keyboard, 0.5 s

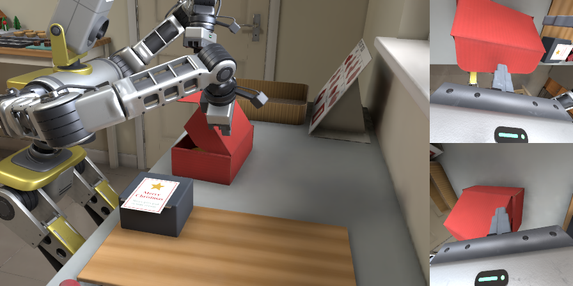R 34 332 836, 13 84 52, -14 53 -83, 0. L -37 252 1002, -5 96 -27, -32 -27 -91, 0. Base. Camera 480, 1 40 92, 100 -2 0

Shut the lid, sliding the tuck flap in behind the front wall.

R> d7 f11 w27 q1 L> a32 f11 s62 i4 l1
